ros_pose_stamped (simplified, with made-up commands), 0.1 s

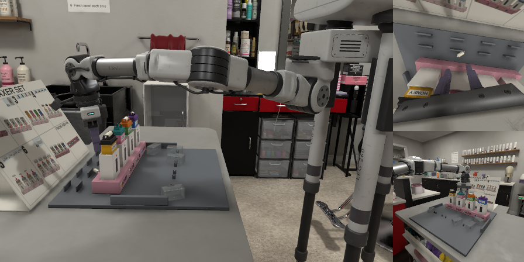R 850 27 103, -12 -5 -99, 35 -94 1, 36. Base. Camera 589 871 379, -3 -96 -26, -100 3 2
pose: {position: {x: 0.8496, y: 0.0271, z: 0.1027}, orientation: {x: 0.983, y: 0.175, z: -0.062, w: 0.014}}
gripper: {position: 0.0358}
base: {forward: 0.0000, left: 0.0000, turn_left: 0.000}

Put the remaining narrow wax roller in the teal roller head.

pose: {position: {x: 0.8551, y: 0.0175, z: 0.0634}, orientation: {x: 0.958, y: 0.277, z: -0.067, w: 0.022}}
